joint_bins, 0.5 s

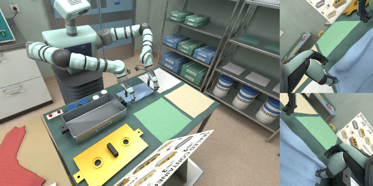R joints 117 18 -99 75 -131 77 -109, 584 102 886, 1 0 -100, 100 -1 1, 50, tips 12 8 105, 18 70 105, 3 70 105. L joints 102 82 -99 108 78 -54 78, 587 294 887, 1 0 -100, -100 1 -1, 51, tips 13 -8 105, 18 -71 105, 3 -71 105. Torso joints 170. Base. Camera 1123 -320 1517, -56 52 -65, 64 76 6

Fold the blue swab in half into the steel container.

133 133 137 129 130 137 117 157 128 128 128 128 128 128 128 128 128 138 132 130 128 145 120 119 161 128 128 128 128 128 128 128 128 128 129 128 128 128
